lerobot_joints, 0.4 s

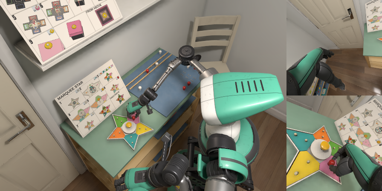R joints 111 54 -110 118 55 -52 60, 527 -120 43, 2 0 -100, 94 33 2, 7, tips 14 31 124, 16 61 125, 7 45 63, -10 43 56, -22 42 51. L joints 138 78 -67 108 92 -115 37, 381 371 427, 0 0 -100, -99 -16 0, 96, tips 15 12 123, 21 -106 124, 4 -106 125, -13 -107 122, -28 -104 102. Torso joints 184. Base. Camera 317 569 1158, 13 -61 -78, -98 -20 0
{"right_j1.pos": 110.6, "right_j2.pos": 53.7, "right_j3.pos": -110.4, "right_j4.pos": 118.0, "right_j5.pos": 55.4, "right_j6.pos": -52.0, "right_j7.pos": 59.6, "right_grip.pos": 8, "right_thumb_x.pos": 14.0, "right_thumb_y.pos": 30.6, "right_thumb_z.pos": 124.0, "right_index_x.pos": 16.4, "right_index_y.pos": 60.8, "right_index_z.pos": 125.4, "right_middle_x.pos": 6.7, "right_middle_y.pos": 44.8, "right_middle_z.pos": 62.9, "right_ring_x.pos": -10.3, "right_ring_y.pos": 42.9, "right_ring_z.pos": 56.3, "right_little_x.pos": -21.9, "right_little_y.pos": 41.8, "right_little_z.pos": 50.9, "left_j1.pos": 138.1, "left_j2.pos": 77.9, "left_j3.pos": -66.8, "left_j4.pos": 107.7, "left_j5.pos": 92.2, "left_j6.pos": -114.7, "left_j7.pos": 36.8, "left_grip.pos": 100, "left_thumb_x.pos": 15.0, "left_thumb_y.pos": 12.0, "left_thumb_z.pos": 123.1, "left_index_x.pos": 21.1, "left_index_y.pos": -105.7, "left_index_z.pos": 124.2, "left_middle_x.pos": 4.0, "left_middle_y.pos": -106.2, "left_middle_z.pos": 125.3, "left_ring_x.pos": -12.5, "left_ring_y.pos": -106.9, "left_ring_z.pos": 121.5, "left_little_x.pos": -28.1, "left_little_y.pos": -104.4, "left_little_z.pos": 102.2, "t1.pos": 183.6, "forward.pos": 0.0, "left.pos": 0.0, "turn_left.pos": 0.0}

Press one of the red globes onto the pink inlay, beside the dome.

{"right_j1.pos": 111.0, "right_j2.pos": 54.0, "right_j3.pos": -110.0, "right_j4.pos": 118.4, "right_j5.pos": 56.1, "right_j6.pos": -52.5, "right_j7.pos": 59.1, "right_grip.pos": 0, "right_thumb_x.pos": 19.0, "right_thumb_y.pos": 63.8, "right_thumb_z.pos": 109.5, "right_index_x.pos": 21.3, "right_index_y.pos": 29.3, "right_index_z.pos": 109.5, "right_middle_x.pos": 6.7, "right_middle_y.pos": 44.8, "right_middle_z.pos": 62.8, "right_ring_x.pos": -10.5, "right_ring_y.pos": 42.9, "right_ring_z.pos": 56.9, "right_little_x.pos": -21.5, "right_little_y.pos": 41.8, "right_little_z.pos": 50.7, "left_j1.pos": 138.1, "left_j2.pos": 77.9, "left_j3.pos": -66.8, "left_j4.pos": 107.7, "left_j5.pos": 92.2, "left_j6.pos": -114.8, "left_j7.pos": 36.8, "left_grip.pos": 100, "left_thumb_x.pos": 15.0, "left_thumb_y.pos": 12.0, "left_thumb_z.pos": 123.1, "left_index_x.pos": 21.1, "left_index_y.pos": -105.7, "left_index_z.pos": 124.2, "left_middle_x.pos": 4.0, "left_middle_y.pos": -106.2, "left_middle_z.pos": 125.3, "left_ring_x.pos": -12.5, "left_ring_y.pos": -106.9, "left_ring_z.pos": 121.5, "left_little_x.pos": -28.1, "left_little_y.pos": -104.4, "left_little_z.pos": 102.2, "t1.pos": 183.5, "forward.pos": -0.1, "left.pos": 0.0, "turn_left.pos": 0.0}
